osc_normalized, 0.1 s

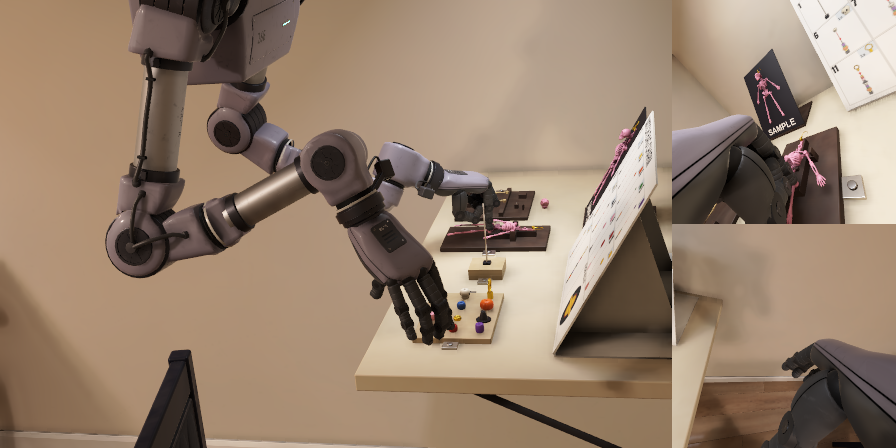R 327 -304 162, -8 23 -97, 84 -50 -19, 96, tips 15 -12 123, 26 105 124, 5 106 125, -16 106 122, -40 102 103. L 336 377 39, 31 17 -94, -82 -46 -35, 0, tips 21 -44 80, 20 -45 124, 5 -43 75, -11 -40 66, -27 -38 59. Base. Camera 628 -1578 724, -28 91 -32, 96 26 -11

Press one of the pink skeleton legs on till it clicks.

[0.000, 0.000, 0.000, 0.000, 0.000, 0.000, -1.00, 0.000, 0.000, 0.000, 0.000, 0.000, 0.000, 0.000, 0.000, 0.000, 0.000, 0.000, 0.000, 0.000, 0.000, 0.000, 0.004, 0.003, 0.012, 0.000, 0.000, 0.000, 1.00, 0.000, 0.000, 0.000, 0.000, 0.000, 0.000, 0.000, 0.000, 0.000, 0.000, 0.000, 0.000, 0.000, 0.000, 0.000, 0.000, 0.000, 0.000]
